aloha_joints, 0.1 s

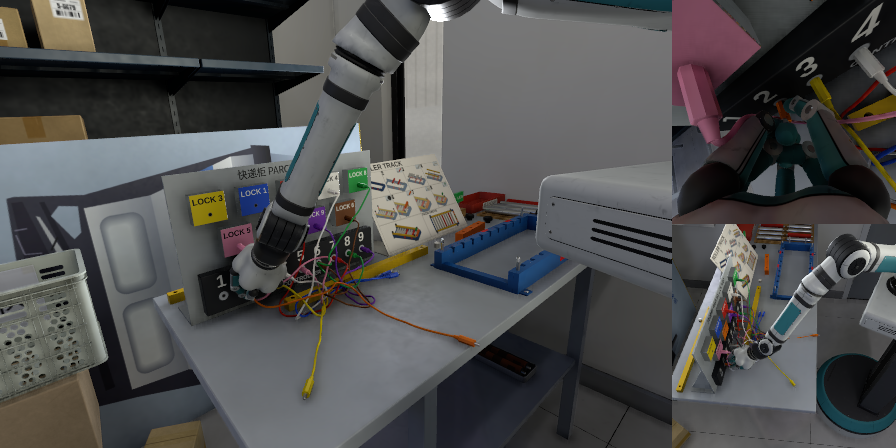R joints -51 63 84 63 -22 139, 592 531 63, 67 29 -68, -63 -27 -73, 26, tips 0 17 120, 13 -5 149, -15 -21 75, 13 -14 97, -6 14 141. Torso joints 765. Base. Camera -130 504 386, 94 -23 -27, -26 -96 -7
[-0.895, 1.107, 1.465, 1.094, -0.390, 2.429, 0.16, 0.000, 0.017, 0.120, 0.013, -0.005, 0.149, -0.015, -0.021, 0.075, 0.013, -0.014, 0.097, -0.006, 0.014, 0.141, 0.765, 0.000, 0.000, 0.000]

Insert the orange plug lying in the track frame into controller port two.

[-0.885, 1.117, 1.433, 1.115, -0.387, 2.398, 0.20, 0.000, 0.027, 0.104, 0.002, 0.005, 0.142, -0.013, -0.018, 0.090, 0.012, -0.017, 0.093, -0.019, -0.003, 0.151, 0.765, 0.000, 0.000, -0.001]
